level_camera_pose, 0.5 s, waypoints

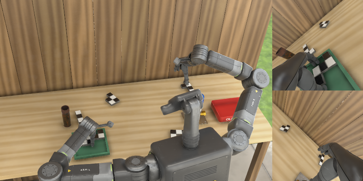R 252 1132 1449, 0 100 0, -36 0 93, 96, tips 15 -12 123, 21 106 124, 4 106 125, -13 107 122, -28 104 102. L -191 1393 1264, 0 100 0, 21 0 -98, 67, tips 15 -6 124, 24 -87 126, 6 -88 125, -10 -40 66, -21 -39 59. Base. Camera 1420, 2 65 76, 100 -2 0
R563783612500600500464500593096t500500500i500500500m500500500r500500500l500500500 L452848566500600500521500402067t500500500i500500500m500500500r500500500l500500500 B500500500

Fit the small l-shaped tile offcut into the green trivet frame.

L457840567500600500521500402055t500493500i500504500m500505500l501500501
